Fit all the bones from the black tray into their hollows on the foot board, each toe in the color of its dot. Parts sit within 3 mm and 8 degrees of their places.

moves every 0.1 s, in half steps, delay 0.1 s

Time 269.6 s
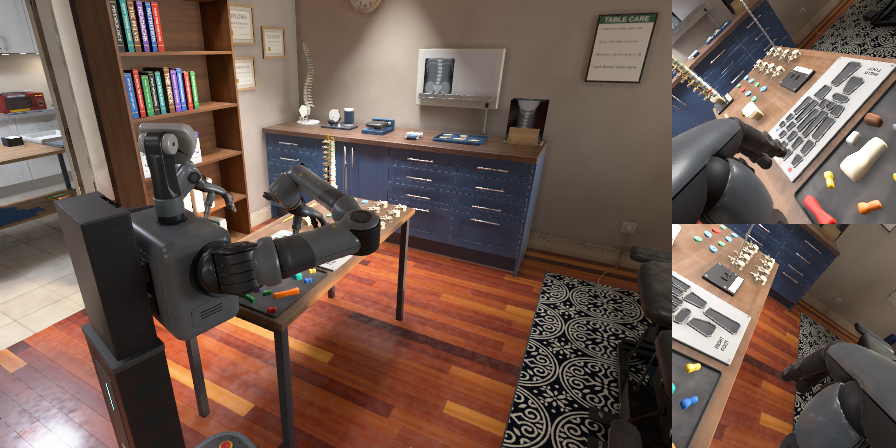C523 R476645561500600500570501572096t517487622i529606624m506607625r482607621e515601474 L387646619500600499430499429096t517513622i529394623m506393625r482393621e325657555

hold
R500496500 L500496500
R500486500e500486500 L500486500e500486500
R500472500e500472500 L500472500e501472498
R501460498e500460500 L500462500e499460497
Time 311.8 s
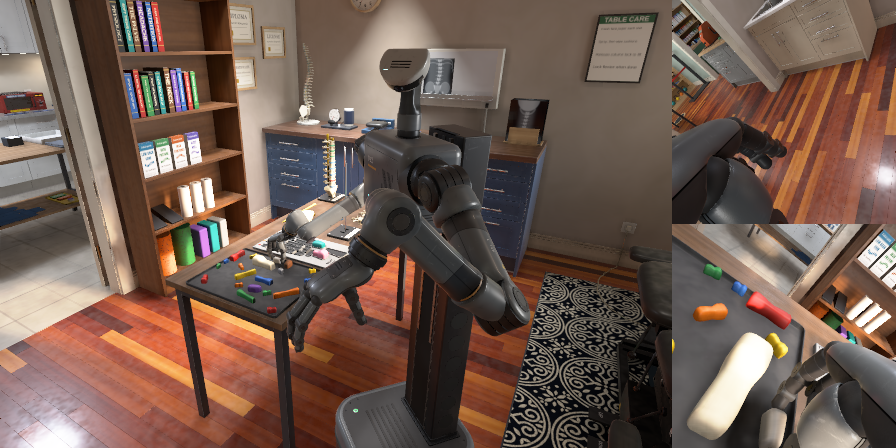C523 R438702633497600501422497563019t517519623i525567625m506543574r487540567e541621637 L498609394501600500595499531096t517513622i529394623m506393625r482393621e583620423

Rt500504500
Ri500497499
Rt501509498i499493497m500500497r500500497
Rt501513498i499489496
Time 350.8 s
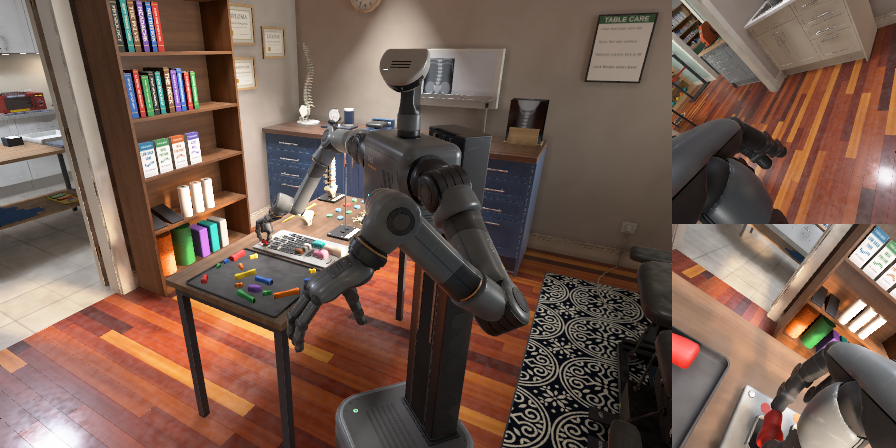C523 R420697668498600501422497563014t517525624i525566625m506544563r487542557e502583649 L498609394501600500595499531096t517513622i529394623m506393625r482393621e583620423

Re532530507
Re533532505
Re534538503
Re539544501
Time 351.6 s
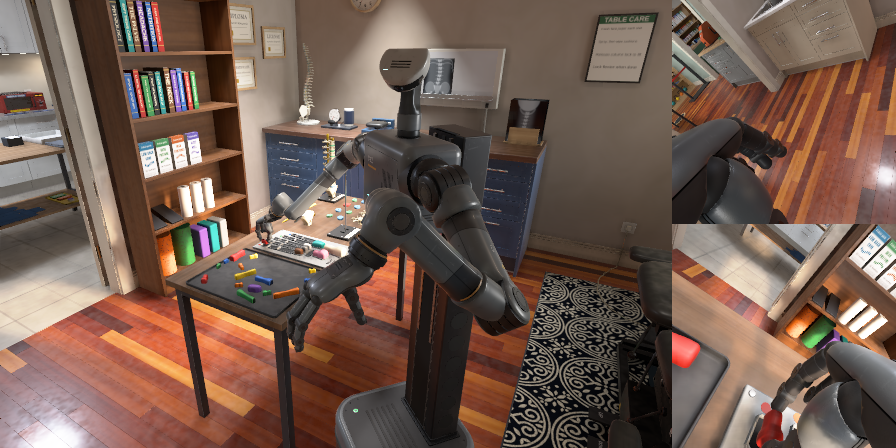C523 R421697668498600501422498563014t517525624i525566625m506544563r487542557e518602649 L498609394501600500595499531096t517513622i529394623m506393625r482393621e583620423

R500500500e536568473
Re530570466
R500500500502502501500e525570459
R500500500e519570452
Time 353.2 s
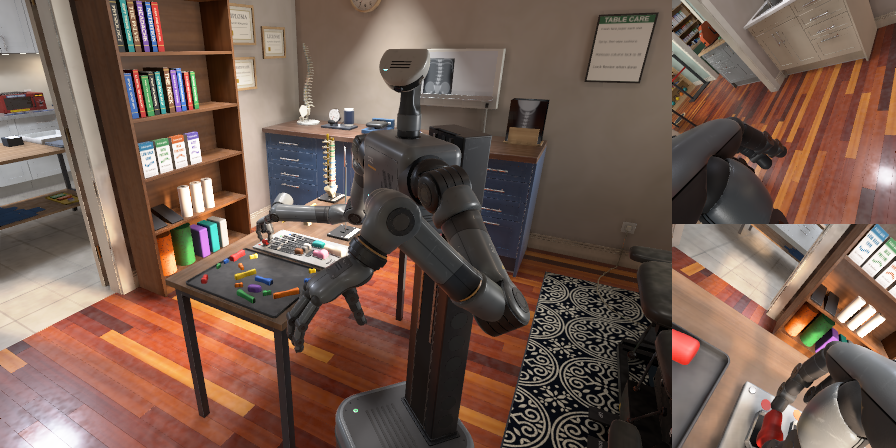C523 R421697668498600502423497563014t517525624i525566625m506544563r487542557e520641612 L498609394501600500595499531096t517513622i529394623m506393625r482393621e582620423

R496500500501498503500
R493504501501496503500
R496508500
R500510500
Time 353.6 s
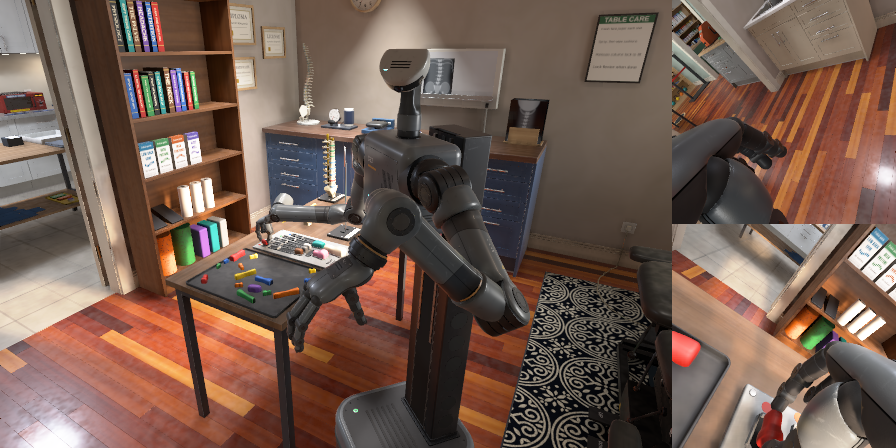C523 R420697668497600502422496562014t517525624i525566625m506544563r487542557e520641613 L498609394501600500595499531096t517513622i529394623m506393625r482393621e582620423

R500512500
R500510500
R500506500
hold
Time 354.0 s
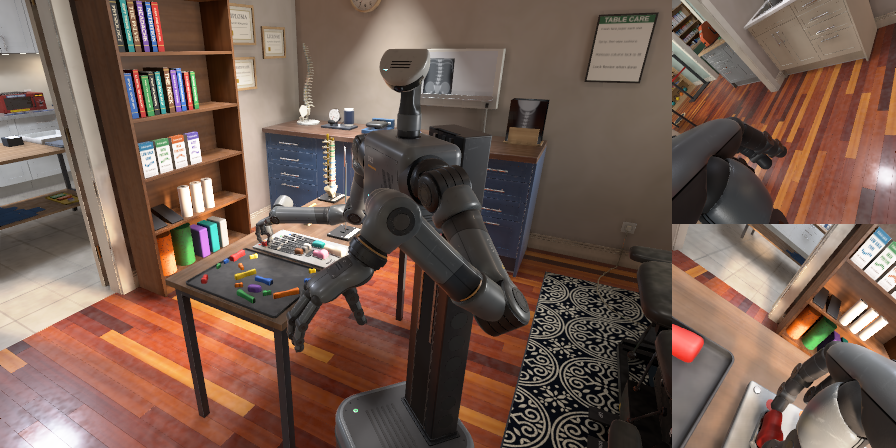C523 R420699668496600502422496562014t517525624i525566625m506544563r487542557e520641612 L498609394501600500595499531096t517513622i529394623m506393625r482393621e582620423

hold
Rt502508498i499492498m500501500
Rt501503499i500497499m500501500
Rt500499500i500501500m500499500
Rt500499500i500501500m500499500
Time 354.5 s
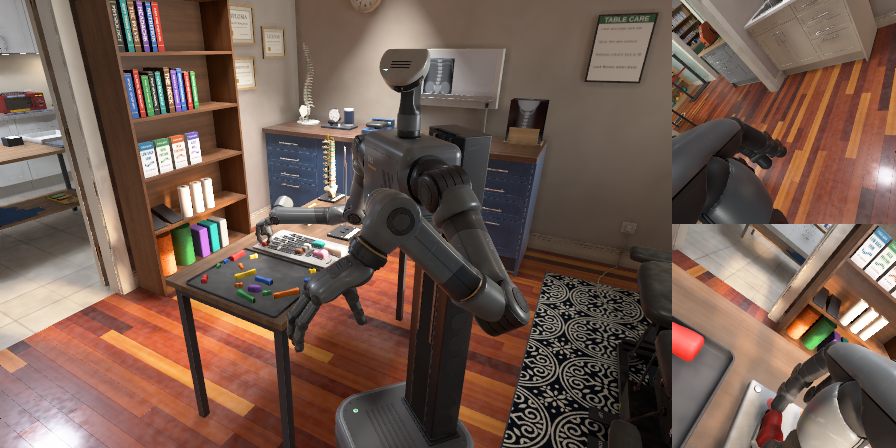C523 R420700668496600502422496562015t517524623i525566625m506545563r487542557e520641612 L498609394501600500595499531096t517513622i529394623m506393625r482393621e582620423

Rt500498500i500502500
R500498500t500498500i500502500
R500494500t500495500i500506500m500500502r500499501
R500488500t500495500i500506500m500500506r500499505
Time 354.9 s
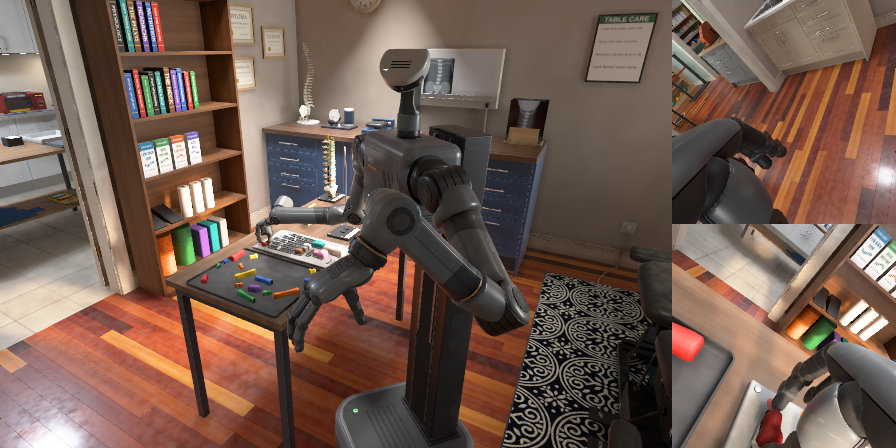C523 R420699668496600502422496562018t517522623i526569625m506544563r487542557e520641612 L498609394501600500595499531096t517513622i529394623m506393625r482393621e582620423

R500482500r500498506
R500480500m500500506r500499506
R500486500m500500506r500500505
Rm500500505r500500503
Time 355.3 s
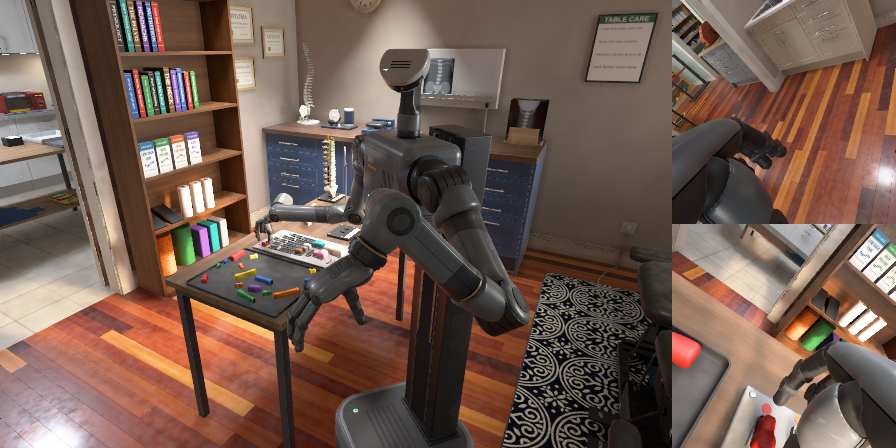C523 R420696668496600502422496562025t516518623i526574625m506544570r487540564e520641613 L498609394501600500595499531096t517513622i529394623m506393625r482393621e582620423

Rr500500502
hold
R498500499t501503500i500497500m500500501
R492498494
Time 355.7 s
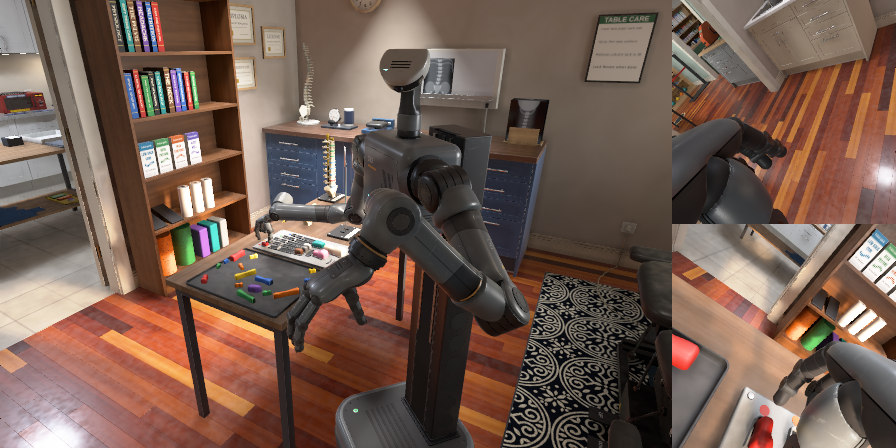C523 R420696668497600502422496562025t517518623i526574625m506544574r487540566e520641613 L498609394501600500595499531096t517513622i529394623m506393625r482393621e582620423

R483496485500502500500t501507499i500494499m500500499r500500499
R469496472500506500500t500503500i500498500m500500501r500500501
R458498459500508500500t500503500i500497500m500500499r500500499
R442500445500510500500t499500501i500501501m500500501r500500501
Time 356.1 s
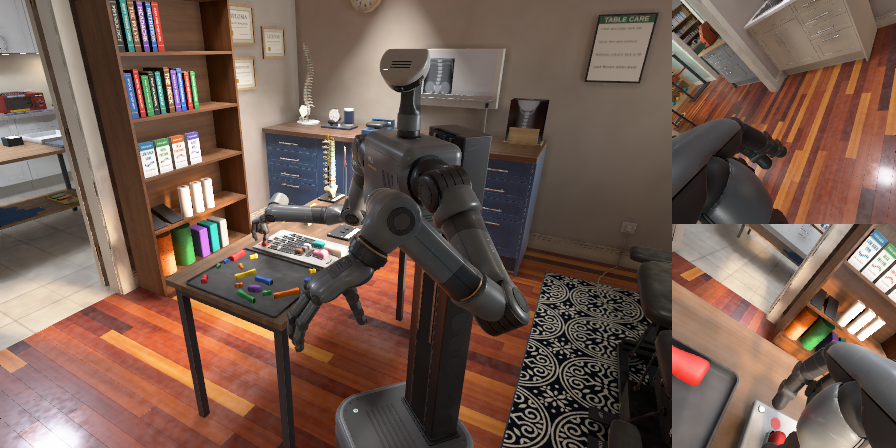C523 R413695662496600502424496565018t517523623i526570625m506544575r487540567e515641609 L498609394501600500595499531096t517513622i529394623m506393625r482393621e582620423

R432502433500512500500t500502500i500497500m500500499r500500499
R429500432501512503500t500499500i500501500m500500501r500500501
R438500441502510501500
R450500453500508500500
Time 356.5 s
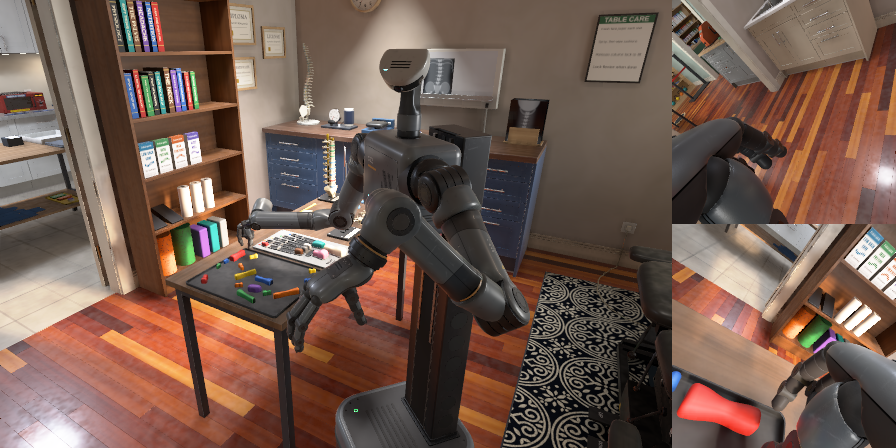C523 R399695649496600503430495571017t517523623i526570625m506544575r487540567e503641601 L498609394501600500595499531096t517513622i529394623m506393625r482393621e582620423

R465500467499506502500
R482500482
R495500496500502500500
hold
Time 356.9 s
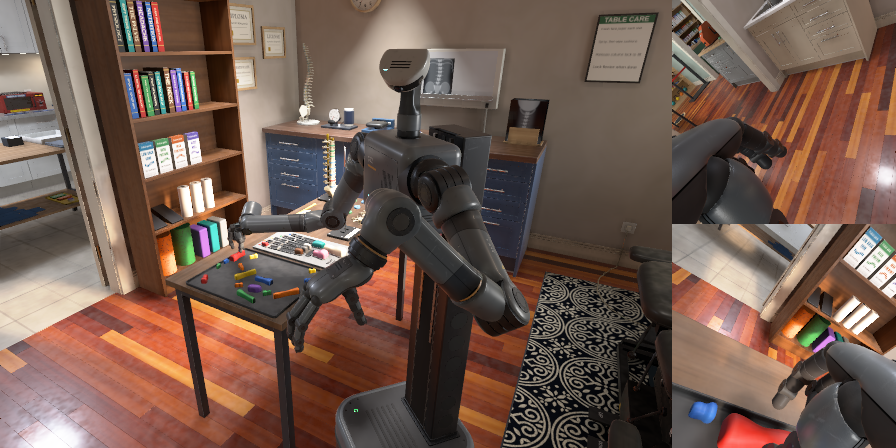C523 R394695644496600503432495573018t517522623i526570625m506544575r487540567e498640599 L498609394501600500595499531096t517513622i529394623m506393625r482393621e582620423

hold
R499514502500498500500t500503500i500497500
R499528502m500500499r500500499
R499528502t500507499i499493499m500500497r500500497
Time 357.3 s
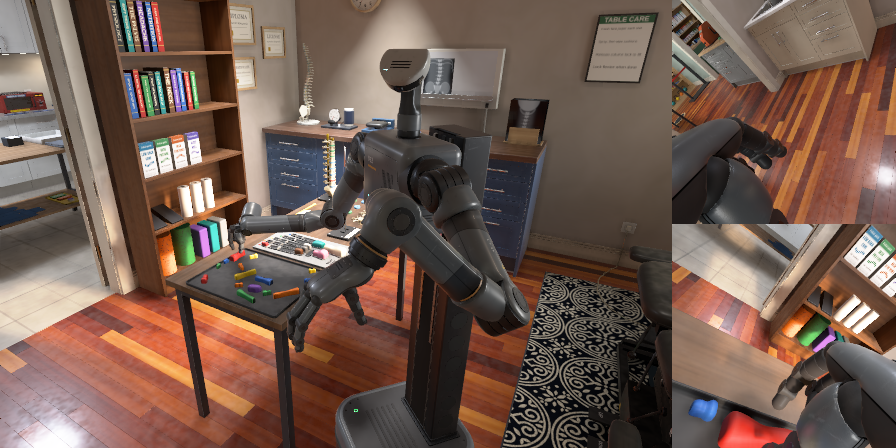C523 R394698644496600503432495573015t517524623i525568625m506544575r487540567e498640599 L498609394501600500595499531096t517513622i529394623m506393625r482393621e582620423

R500522500t500501500i500499500m500500499r500500499
Rm500500501r500500501
hold
hold
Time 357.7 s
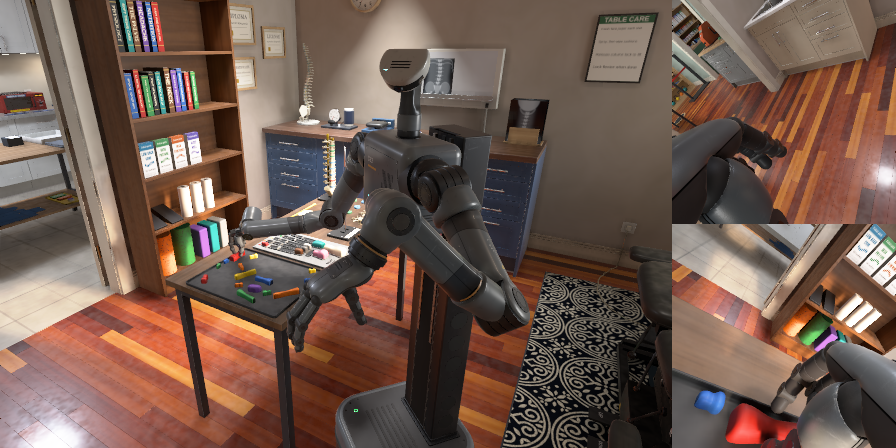C523 R394701644496600503432495573013t517525623i525567625m506544575r487540567e497639599 L498609394501600500595499531096t517513622i529394623m506393625r482393621e582620423

Ri500501500
Rt500502500i500498500
R499502502t500505500i500495500
hold
Rt500504500i500495500
Rt500504500i500495500
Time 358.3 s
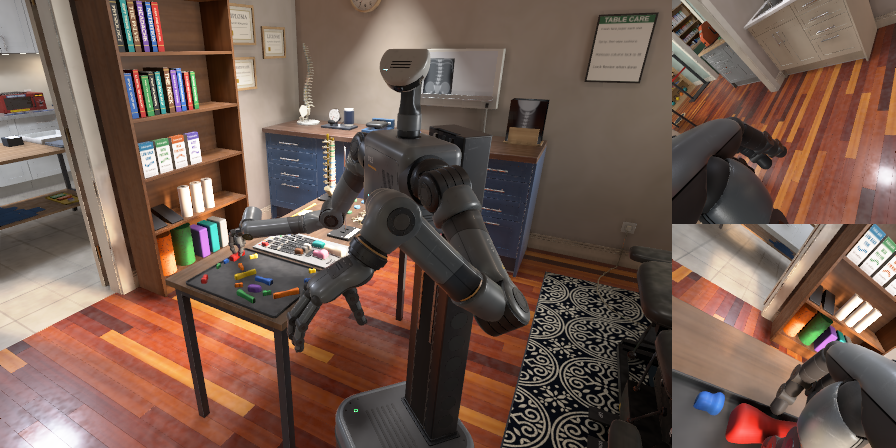C523 R394701644496600503432495573008t517530623i525563625m506544575r487540567e497639599 L498609394501600500595499531096t517513622i529394623m506393625r482393621e582620423

Rt500504500i500494500
Rt500499500i500499500
Rt500505499i499494498m500500499r500500499
R500500500t501511496i499488495m500500497r500500497
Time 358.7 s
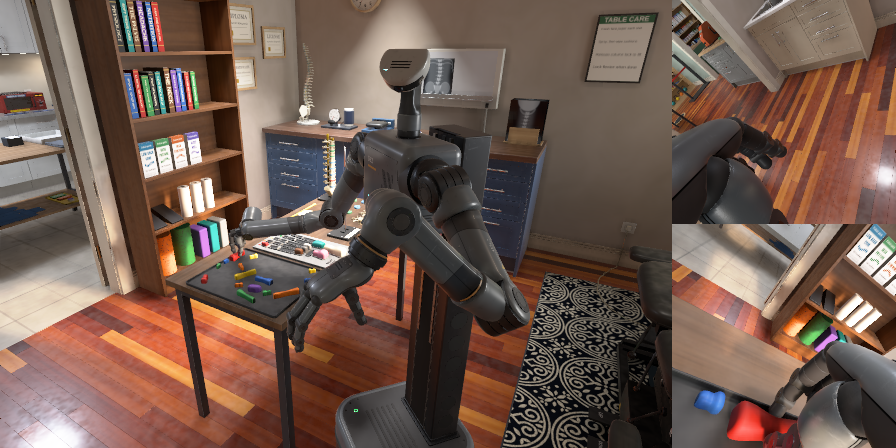C523 R394701644496600503432495573005t517531624i525560626m506544575r487540567e497639599 L498609394501600500595499531096t517513622i529394623m506393625r482393621e582620423

R500492500t502516495i499485494
R502484501500498500500m500500497r500500497
R508474502500492500500i499485494m500500497r500500497
R519468503500484500500m500500497r500500497
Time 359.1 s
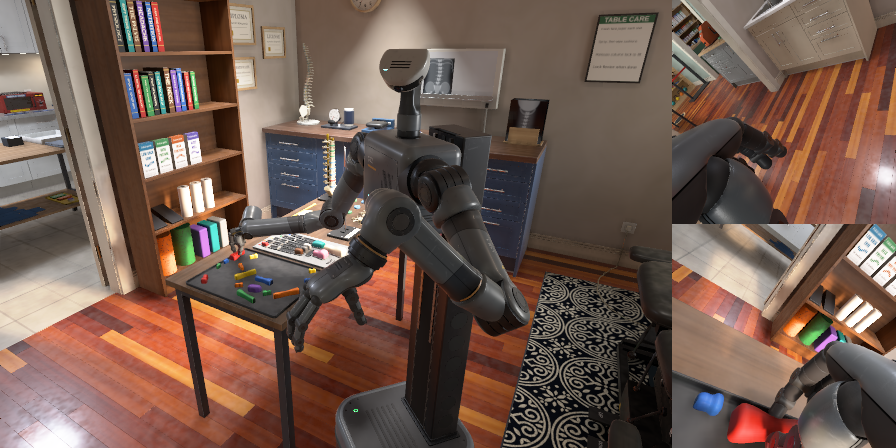C523 R394699644496600502431495572002t516533623i525559625m506544572r487540563e499640599 L498609394501600500595499531096t517513622i529394623m506393625r482393621e582620423

R536470509500468500500m500500497r500500497
R551478514500454500500t504515495m500500497r500500497
R563486517499442497500
R570494516499434497500m500500497r500501497
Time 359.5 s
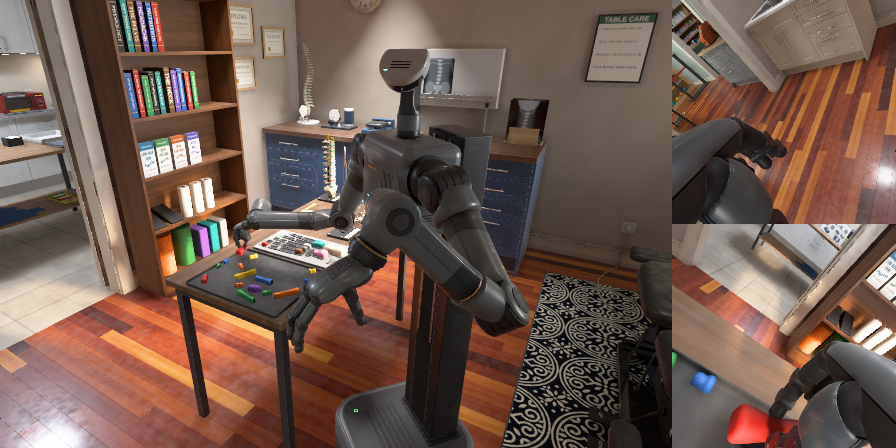C523 R403693646496600502414496551002t516533623i525558624m506544568r487540559e513642608 L498609394501600500595499531096t517513622i529394623m506393625r482393621e582620423

R573498516498432499500
R575500515498430499500
R575500515498430499500m500501498r500501499
R574500516498430499500
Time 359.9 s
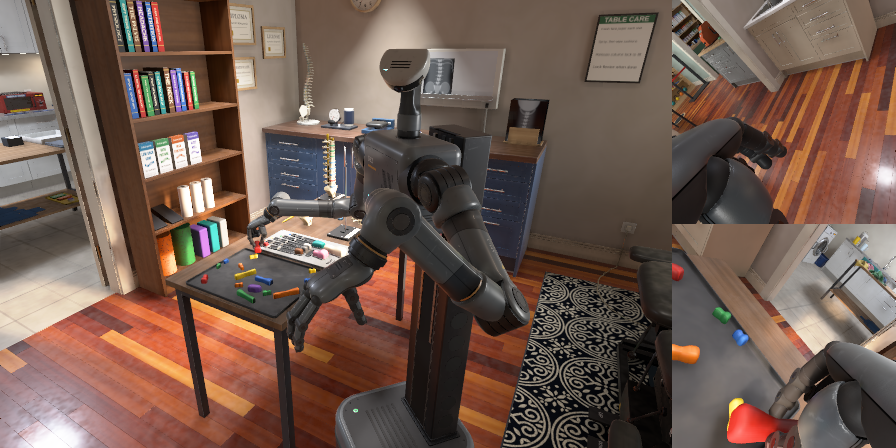C523 R419693650497600500400497502002t516533623i525558625m506544565r487541557e530634625 L498609394501600500595499531096t517513622i529394623m506393625r482393621e582620423

R576500517497430501500
R574498516496430500500
R568498516497434501500
R560502514497442501500
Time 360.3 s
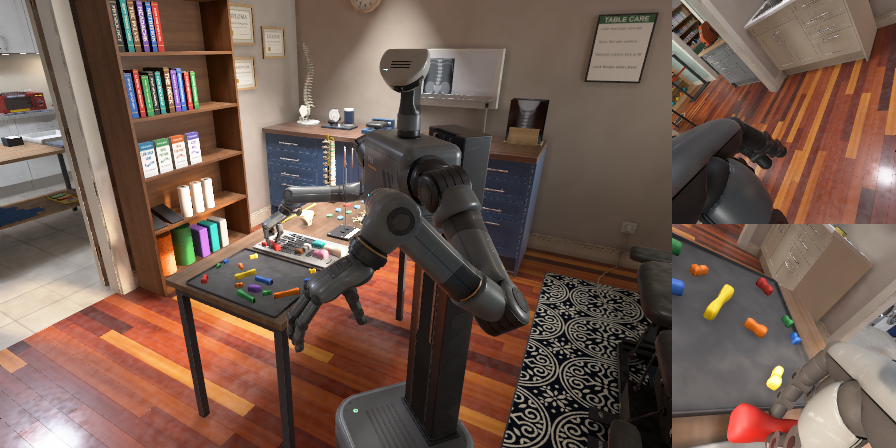C523 R435693653497600497412496453002t516533623i525558625m506545564r487542557e535624636 L498609394501600500595499531096t517513622i529394623m506393625r482393621e582620423

R548510512497458501500
R530516508498472499500
R515512505498486499500
hold
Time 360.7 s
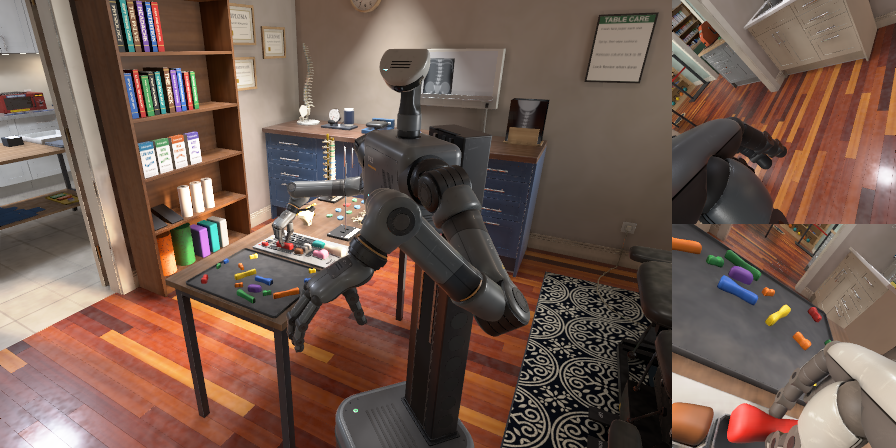C523 R444695655497600496429495430002t516533623i525558625m506545564r487542557e534622637 L498609394501600500595499531096t517513622i529394623m506393625r482393621e582620423

hold
R500498500501500498500
hold
R500502500
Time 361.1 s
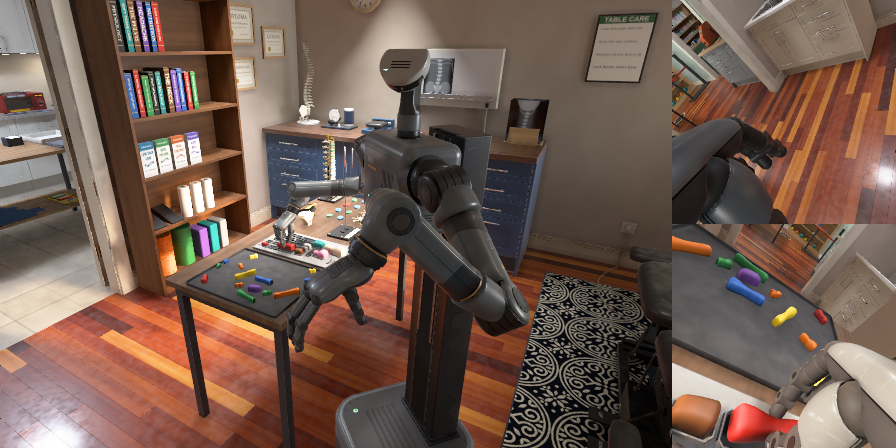C523 R444695655498600495429495429002t516533623i525558625m506545564r487542557e534622638 L498609394501600500595499531096t517513622i529394623m506393625r482393621e582620423

R500508500501504498500
R500514500504508497500
R501516498
R501516498
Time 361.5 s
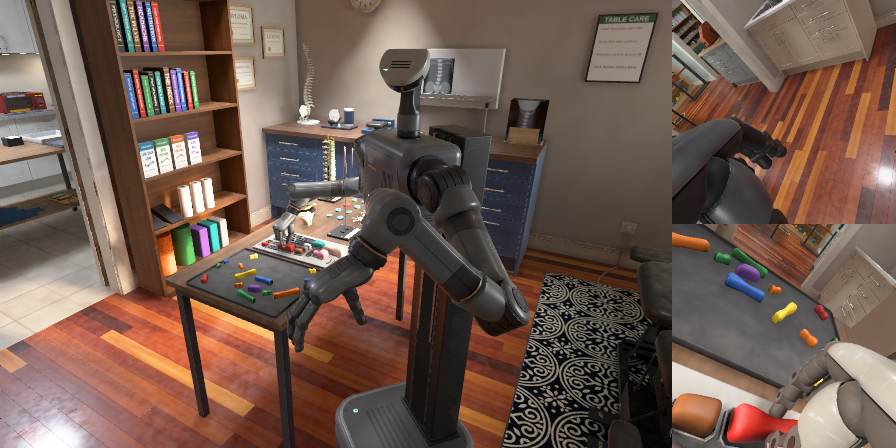C523 R444698655499600497427497432002t516533623i525558625m506545564r487542557e534623637 L498609394501600500595499531096t517513622i529394623m506393625r482393621e582620423

hold
Rt505515495r500501500
hold
hold
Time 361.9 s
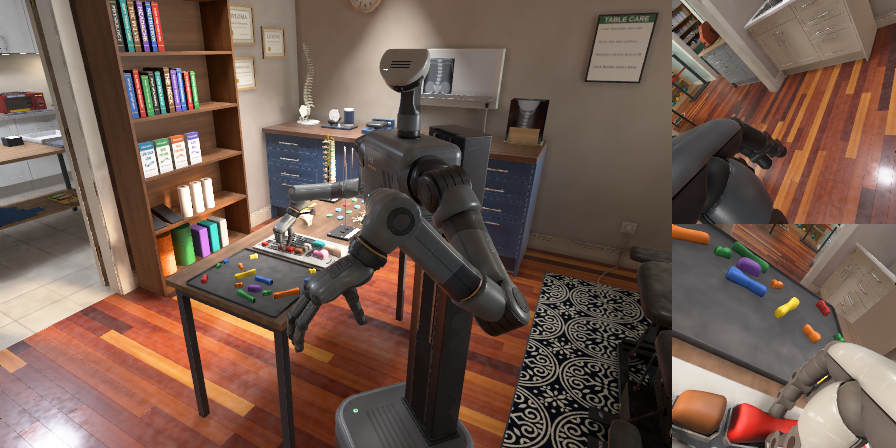C523 R444699655499600497427497432002t516533623i525558625m506545564r486543556e534623637 L498609394501600500595499531096t517513622i529394623m506393625r482393621e582620423

Rt502508498i499493497
Rt499500500i500499500r500499500
Rt500499500i500501500
Rt500498500i500501500
R500502500t500498500i500502500
R500500500t500498500i500503500
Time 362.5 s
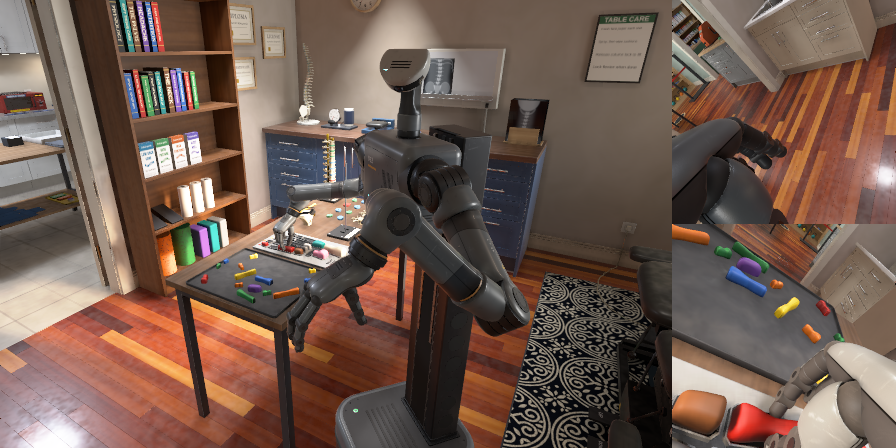C523 R444699655499600497427497432006t516530623i525561625m506545564r487542556e534623637 L498609394501600500595499531096t517513622i529394623m506393625r482393621e582620423

R501492498t501493500i501508500m500499504r500499504
R500484496t501494500m500499507r500498506
R497476487t501497500m500499507r500499507
R494470472m500500506r500499506
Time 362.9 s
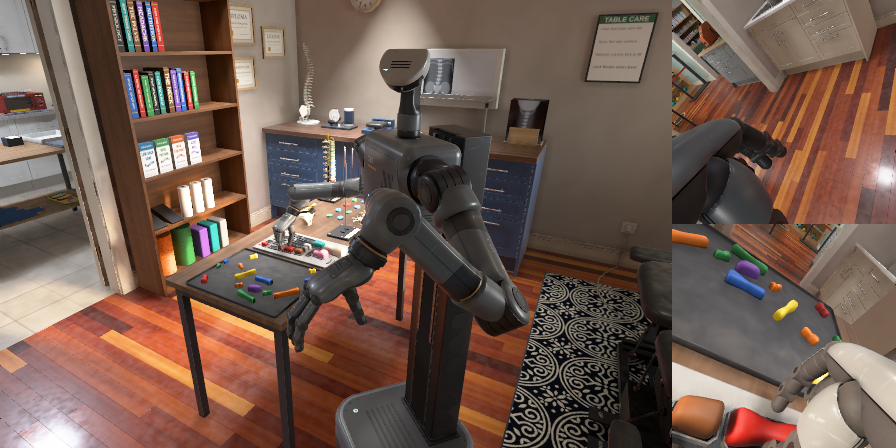C523 R444696653499600497427497432015t516524623i525568625m506544570r487540562e535623637 L498609394501600500595499531096t517513622i529394623m506393625r482393621e582620423

R488472447m500500504r500500504
R483480425m500500503
R478490404497502501500r500500501
R477496393
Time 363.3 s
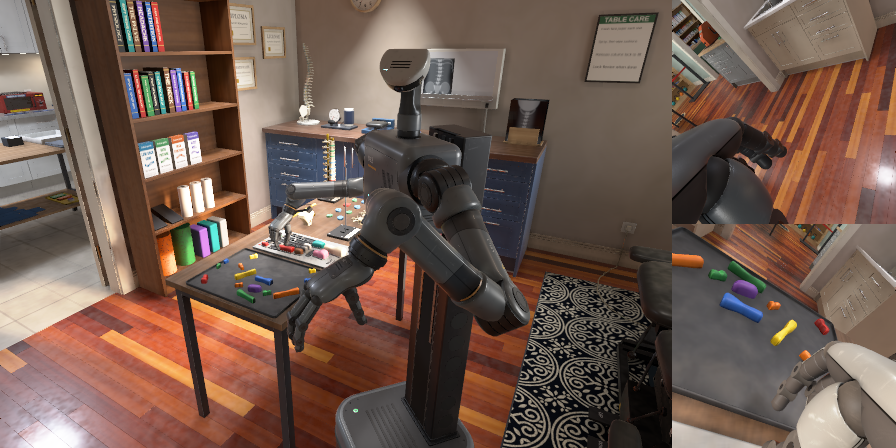C523 R441692638499600496427497432015t517525623i525568625m506543574r487540566e539624636 L498609394501600500595499531096t517513622i529394623m506393625r482393621e582620423

R477500388
R475500387499500502500
R473500387497502501500
R475500392497502501500
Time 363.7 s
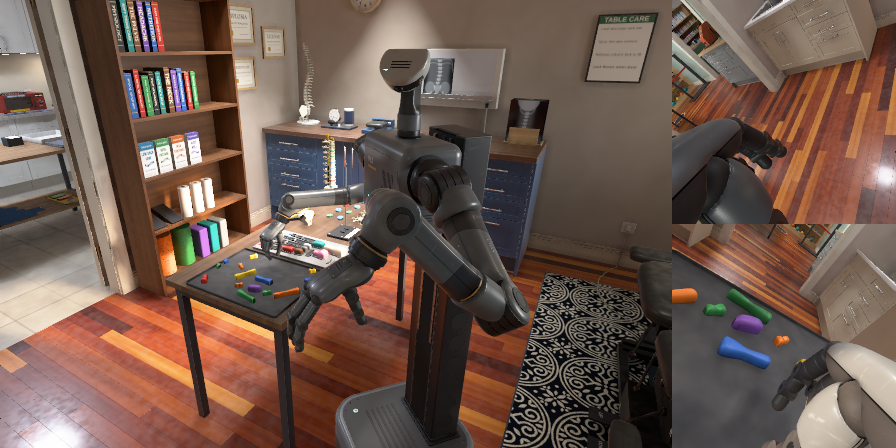C523 R435692613499600496426496433015t517525623i525568625m506543574r487540566e538628631 L498609394501600500595499531096t517513622i529394623m506393625r482393621e582620423

R479504398
R480508408499500502500e485530463
R484516432
R491522455
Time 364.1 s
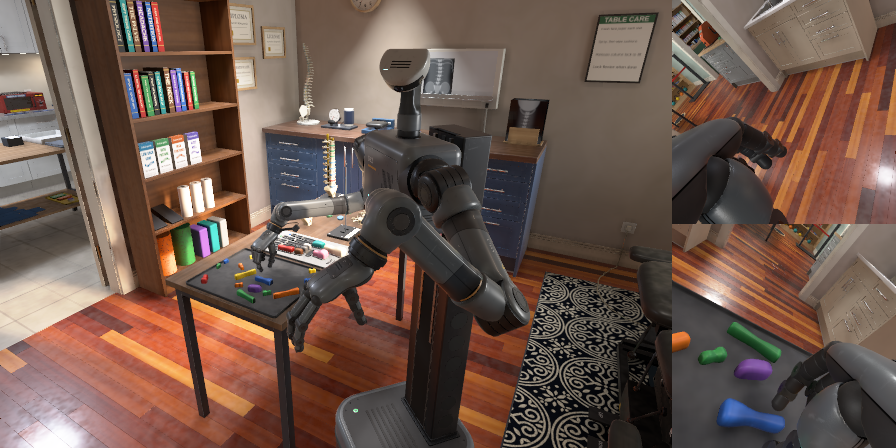C523 R431693594498600495426495433015t517525623i525569625m506543574r487540566e535634624 L498609394501600500595499531096t517513622i529394623m506393625r482393621e583620423

R496518480
hold
hold
hold
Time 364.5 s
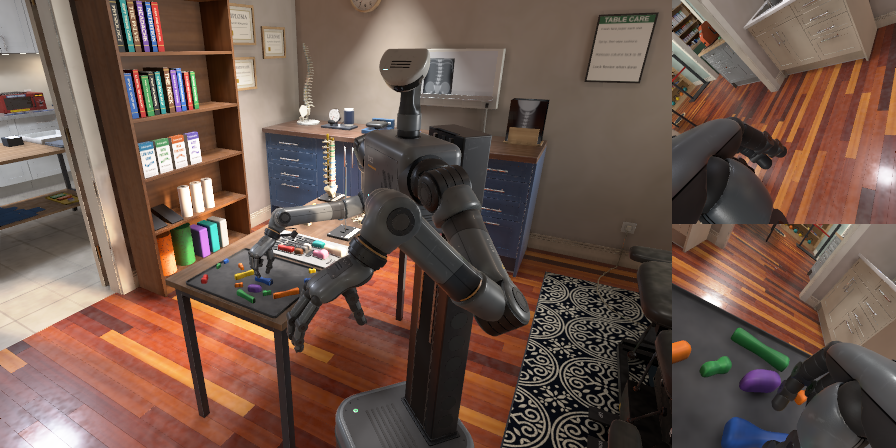C523 R430696592498600495426495433015t517525623i525569625m506543574r487540566e534635623 L498609394501600500595499531096t517513622i529394623m506393625r482393621e583620423

R502514501t500502500i500498500
R500526500498502499500t500504500i499496500
R499528502
R499522502499500502500t500503500i499495500
